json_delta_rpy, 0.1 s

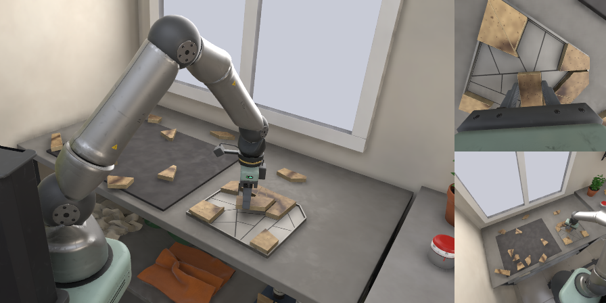R 400 -320 37, 0 0 -100, 98 17 0, 46. Base. Camera -553 -440 685, 87 17 -46, 22 -97 6

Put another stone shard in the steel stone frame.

{"arm": {"position": {"x": 0.1, "y": 0.0, "z": -3.3}, "grip": 0.33}}
